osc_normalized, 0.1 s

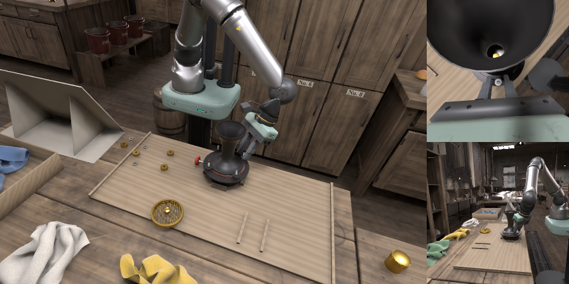R 397 366 88, 30 -29 -91, -69 -72 0, 25. Camera 1011 461 610, -74 -24 -62, -36 93 6

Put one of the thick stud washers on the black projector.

[0.000, 0.000, 0.000, 0.000, 0.000, 0.000, 0.46]
